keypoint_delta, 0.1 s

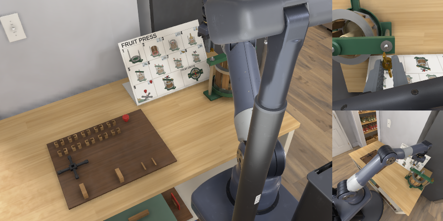R 157 778 1218, 1 100 0, -73 1 -68, 17. Base. Camera 1041, -3 68 73, 100 4 0

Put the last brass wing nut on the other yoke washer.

R503505495494500494507500506
